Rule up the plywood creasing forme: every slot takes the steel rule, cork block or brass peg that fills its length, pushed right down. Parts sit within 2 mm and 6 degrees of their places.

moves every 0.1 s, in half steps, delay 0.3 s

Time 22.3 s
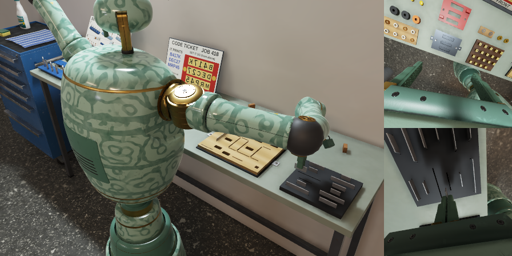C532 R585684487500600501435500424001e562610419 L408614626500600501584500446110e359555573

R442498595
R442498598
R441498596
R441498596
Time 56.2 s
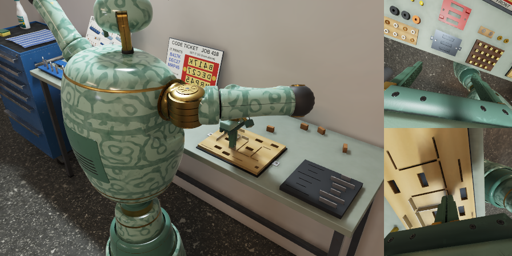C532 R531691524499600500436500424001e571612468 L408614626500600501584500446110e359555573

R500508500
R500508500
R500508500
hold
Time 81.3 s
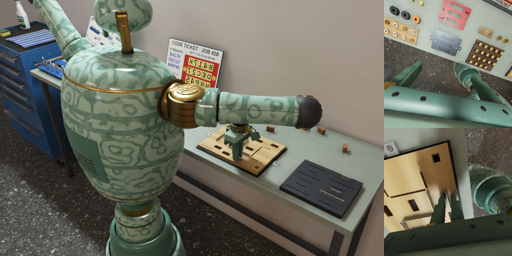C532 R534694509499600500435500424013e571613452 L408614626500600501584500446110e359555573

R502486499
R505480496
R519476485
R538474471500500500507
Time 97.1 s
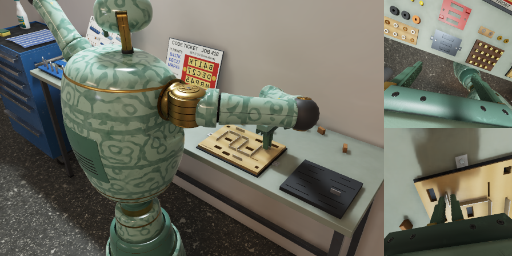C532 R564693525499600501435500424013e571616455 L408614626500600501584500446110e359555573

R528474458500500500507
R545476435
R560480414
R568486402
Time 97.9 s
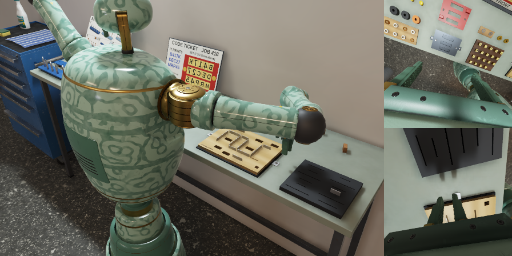C532 R582685501499600502435501424020e567613431 L408614626500600501584500446110e359555573

R570502398
R568502402
R563502411
R547508431
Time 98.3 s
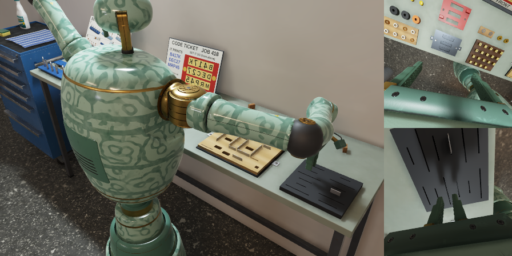C532 R596685481499600502435501424020e562612420 L408614626500600501584500446110e359555573

R531510456
R517510477
R505510494
R500506500
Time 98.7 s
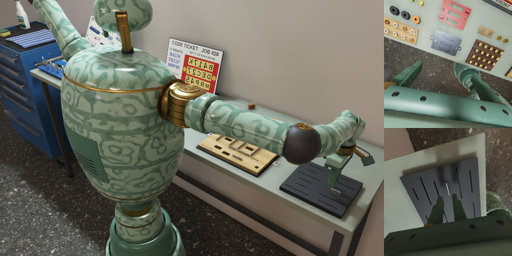C532 R609687464499600502435501424020e559612414 L408614626500600501584500446110e359555573

hold
hold
R500512500
R500524500
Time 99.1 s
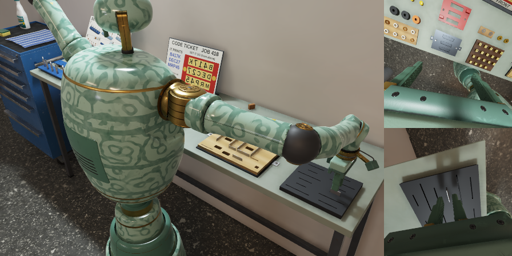C532 R610688462500600502435501424020e559612414 L408614626500600501584500446110e359555573

R499524498
R497518500
R498510501
R500504500500498500480
hold
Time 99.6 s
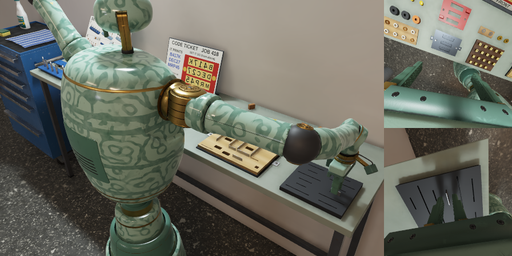C532 R610692462500600502435501424020e559613415 L408614626500600501584500446110e359555573

hold
hold
R500496500
R500486500
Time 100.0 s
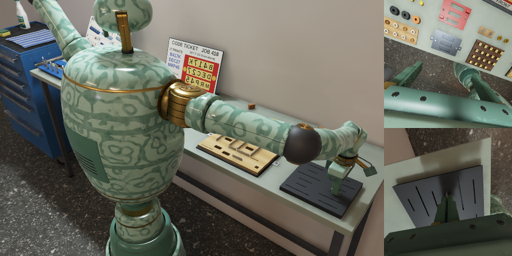C532 R610694462499600502436501423001e559613415 L408614626500600501584500446110e359555573

R497474502
R487466510
R475464520
R449466539
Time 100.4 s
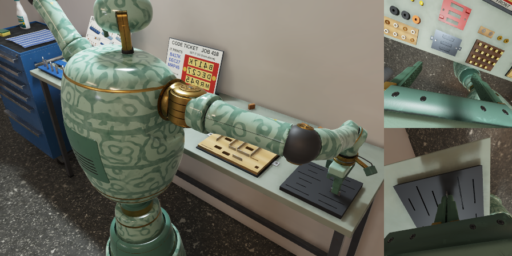C532 R610692462500600502436501424001e559613414 L408614626500600501584500446110e359555573

R426472557
R410480570
R405488576
R400494580
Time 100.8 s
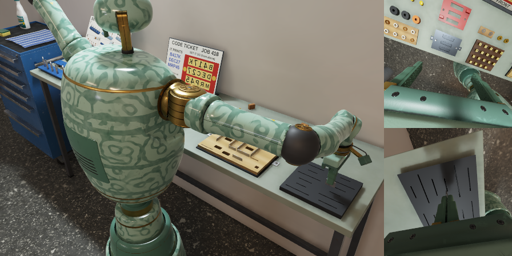C532 R604685467500600502436501423001e558611412 L408614626500600501584500446110e359555573

R400498580e525500539
R397502579e530498552
R399502578
R402506576
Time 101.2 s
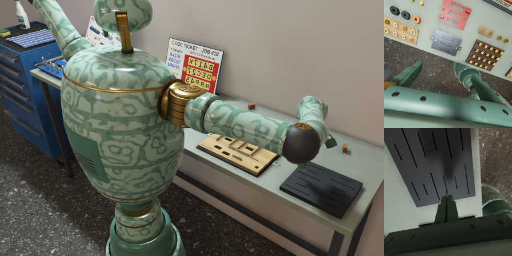C532 R583682483500600501436501423001e559612415 L408614626500600501584500446110e359555573

R410508570
R429514552
R453520534
R476524518
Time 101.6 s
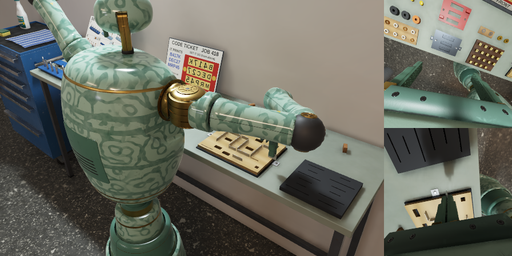C532 R561683500500600501436500423001e566612428 L408614626500600501584500446110e359555573

R492522506
R497512500
hold
hold
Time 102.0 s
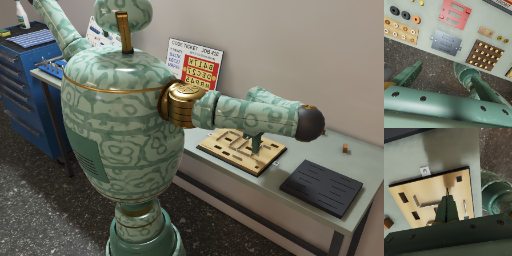C532 R550688508499600500436500423001e570615440 L408614626500600501584500446110e359555573

R500500500
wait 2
R500502500
R500506500
R500508500
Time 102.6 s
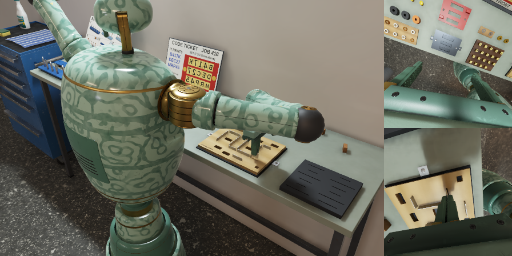C532 R550689508499600501436500423001e570615440 L408614626500600501584500446110e359555573

R499508498
R499508498
R500508500
R500508500
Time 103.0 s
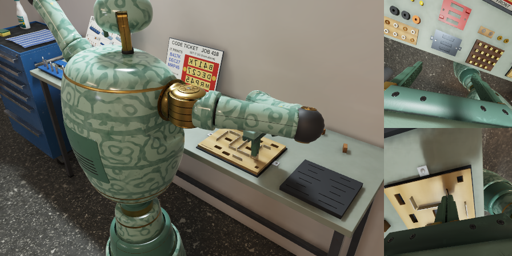C532 R550690508499600501436500423001e570615440 L408614626500600501584500446110e359555573

R499508498
R500508497
R502510499
R500508500
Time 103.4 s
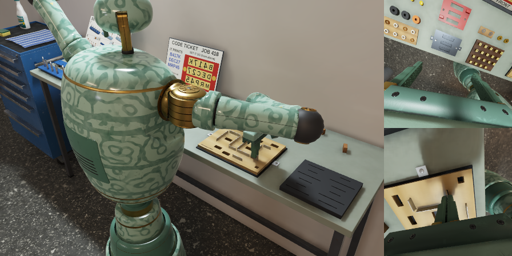C532 R550692508499600501436500423001e570616440 L408614626500600501584500446110e359555573

R500508500
R500506500
hold
hold
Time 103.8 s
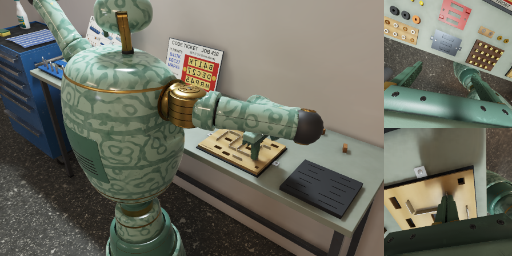C532 R550694508499600501436500423001e570617441 L408614626500600501584500446110e359555573

R499502498500500500512
R499500498
R500498500
R500496500
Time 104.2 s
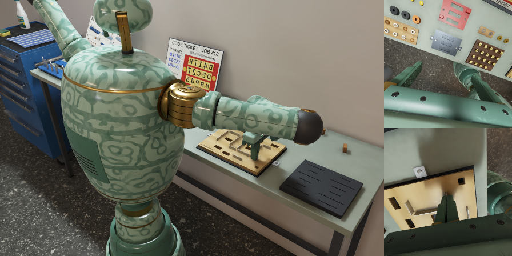C532 R550694508499600501436500423012e570617441 L408614626500600501584500446110e359555573

R500494500
R500492500
R500486500
R499480506
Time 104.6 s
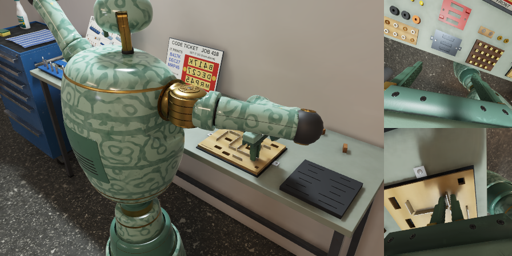C532 R550694508499600501436500423013e570617441 L408614626500600501584500446110e359555573

R496476524500498500500
R493474546498494501516
R489476574500486500500
R486480597500480500500
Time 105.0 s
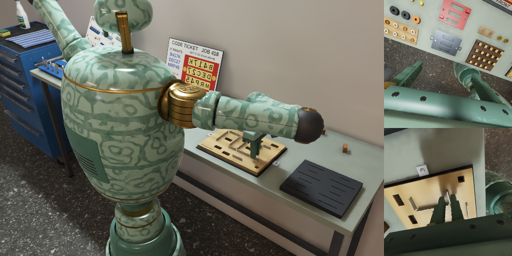C532 R550691509499600501436500423013e570616441 L408614626500600501584500446110e359555573

R485486608500476500500
R486490612502474499500
R484494613502474499500
R484498613502474499500
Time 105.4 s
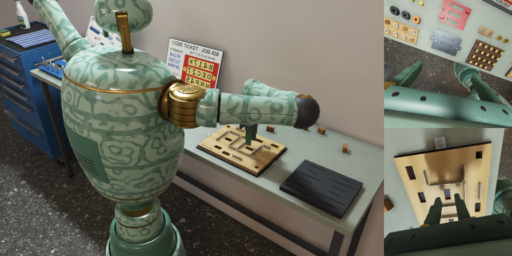C532 R547686530498600500447499415029e571615462 L408614626500600501584500446110e359555573

R484500613502474499500
R484500613503474500500e457506599
R484500613503472500500
R486500612502472499500
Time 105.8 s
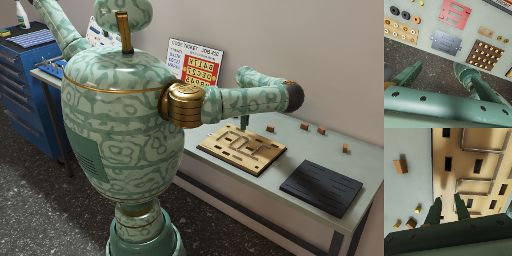C532 R544685555499600500465499406029e566617486 L408614626500600501584500446110e359555573

R486504609502474499500
R489508600503478498500
R490512576503482498500
R492514549502488499500
